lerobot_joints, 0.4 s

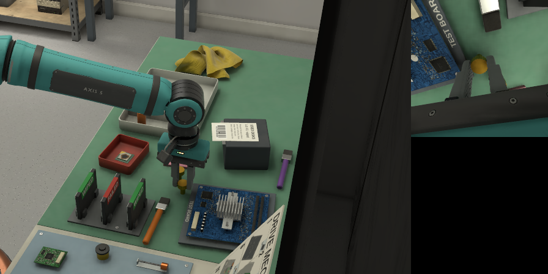R joints -19 10 95 0 74 -73, 718 224 32, -1 0 -100, -100 -3 1, 23. Camera 1078 -896 1056, -21 77 -60, 96 29 3
{"j1.pos": -18.8, "j2.pos": 10.3, "j3.pos": 95.2, "j4.pos": 0.3, "j5.pos": 74.5, "j6.pos": -72.9, "grip.pos": 21}

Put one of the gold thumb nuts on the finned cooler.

{"j1.pos": -17.2, "j2.pos": 11.0, "j3.pos": 90.1, "j4.pos": 0.0, "j5.pos": 78.6, "j6.pos": -87.0, "grip.pos": 0}
